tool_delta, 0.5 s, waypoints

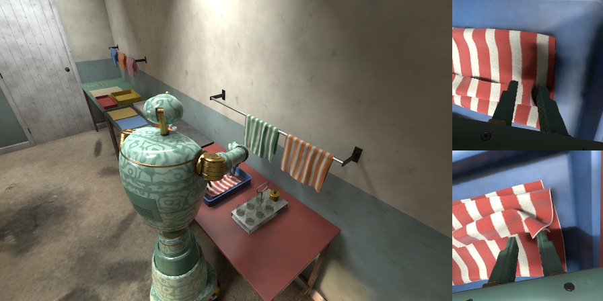R 60 1040 1288, -6 99 -10, 77 11 63, 27. L -101 1036 1139, 30 95 10, -80 31 -51, 27. Base. Camera 1084, 1 55 84, 100 -2 0

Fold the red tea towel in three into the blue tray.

R502506502500500500482 L499508505499499500482 B500500500
